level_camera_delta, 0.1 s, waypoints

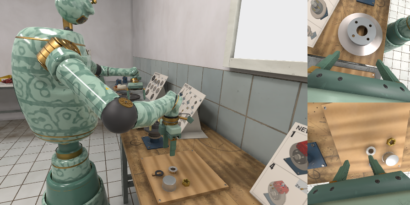R 72 398 680, -1 100 0, 35 0 -94, 57. L -123 342 1315, 14 88 -46, -96 1 -28, 110. Base. Camera 479, 1 27 96, 100 -2 0

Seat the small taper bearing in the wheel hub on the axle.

R509518456500499499500 L500500501500499502500 B500500500
